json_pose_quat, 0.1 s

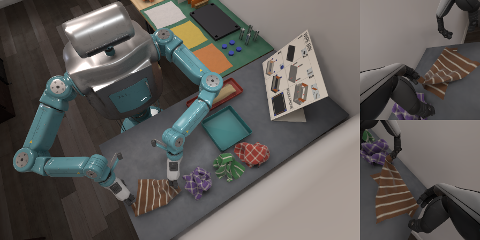R 535 -226 877, -5 0 -100, 99 10 -5, 44, tips 15 17 124, 21 76 125, 4 76 125. L 575 -14 876, -5 2 -100, -87 49 5, 70, tips 15 -4 125, 21 -90 126, 4 -89 125. Base. Camera 757 -40 1781, -40 19 -90, 51 86 -5
{"right": {"position": [0.535, -0.226, 0.877], "rotation": [0.019, -0.672, -0.740, 0.018], "gripper": 0.044, "thumb": [0.015, 0.017, 0.124], "index": [0.021, 0.076, 0.125], "middle": [0.004, 0.076, 0.125]}, "left": {"position": [0.575, -0.014, 0.876], "rotation": [0.014, 0.504, -0.863, -0.021], "gripper": 0.070, "thumb": [0.015, -0.004, 0.125], "index": [0.021, -0.090, 0.126], "middle": [0.004, -0.089, 0.125]}, "base": [0.000, 0.000, 0.000]}

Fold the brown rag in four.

{"right": {"position": [0.536, -0.224, 0.873], "rotation": [0.017, -0.683, -0.730, 0.016], "thumb": [0.015, 0.018, 0.124], "index": [0.021, 0.077, 0.125]}, "left": {"rotation": [0.014, 0.505, -0.863, -0.021], "thumb": [0.015, -0.004, 0.124], "index": [0.021, -0.089, 0.126], "middle": [0.004, -0.090, 0.125]}}
